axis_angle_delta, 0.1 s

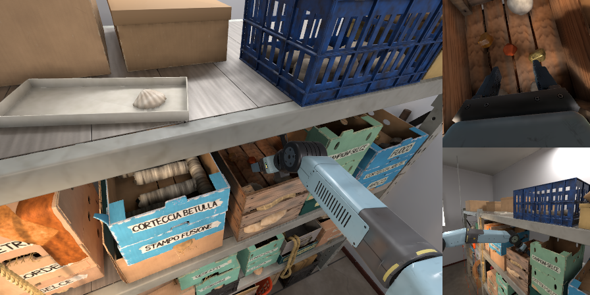R 716 380 1288, 49 44 -76, 68 -74 1, 68. Camera 143 339 1836, 71 25 -66, 37 -93 4

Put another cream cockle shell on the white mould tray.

position: 0.4 -1.4 -1.3; rotation: -0.80 0.29 0.53 12.2
